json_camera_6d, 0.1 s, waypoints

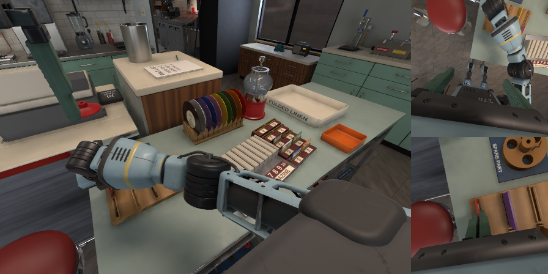R -339 161 611, -21 51 83, 85 -32 41, 3. L -192 -11 157, 0 78 62, 85 -33 42, 110. Base. Head -32 38. Camera 554, 0 -79 -62
{"right": {"position": [-0.339, 0.161, 0.611], "rotation": [-0.480, -0.797, 0.368, 0.852, -0.324, 0.410], "gripper": 0.003}, "left": {"position": [-0.192, -0.011, 0.157], "rotation": [-0.531, -0.527, 0.664, 0.847, -0.329, 0.417], "gripper": 0.110}, "base": [0.000, 0.000, 0.000], "head": [-0.560, 0.667]}

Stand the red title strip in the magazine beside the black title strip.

{"right": {"position": [-0.337, 0.142, 0.597], "rotation": [-0.478, -0.797, 0.368, 0.853, -0.323, 0.409], "gripper": 0.000}, "left": {"position": [-0.193, -0.011, 0.158], "rotation": [-0.531, -0.524, 0.665, 0.847, -0.329, 0.417], "gripper": 0.110}, "base": [0.000, 0.000, 0.000], "head": [-0.551, 0.664]}
